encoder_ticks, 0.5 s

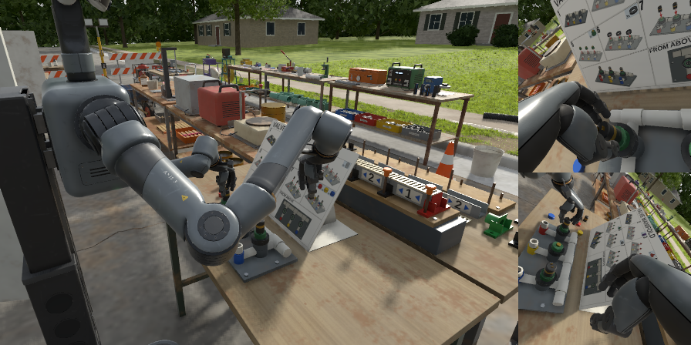R joints 17 55 1 111 87 -88 -35, 524 -300 276, -1 0 -100, 42 91 0, 37, tips 16 20 123, 26 74 124, 6 74 125, -13 40 66. L joints 11 15 -50 114 -20 -108 84, 455 74 138, 0 0 -100, -80 -60 0, 38, tips 17 -20 123, 26 -74 124, 6 -74 124, -13 -40 66. Torso joints 768. Base. Camera -14 -903 665, 49 78 -39, 85 -53 0
2240,2679,2059,3311,3037,1044,1647,37,16,20,123,26,74,124,6,74,125,-13,40,66,2174,2215,1474,3346,1817,818,2998,38,17,-20,123,26,-74,124,6,-74,124,-13,-40,66,768,0,0,2048

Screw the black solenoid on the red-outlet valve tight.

2240,2679,2059,3311,3037,1044,1647,38,16,20,123,26,74,125,6,74,125,-13,41,66,2173,2213,1473,3344,1813,813,3001,30,17,-24,123,26,-70,124,6,-69,124,-13,-40,66,768,0,0,2048
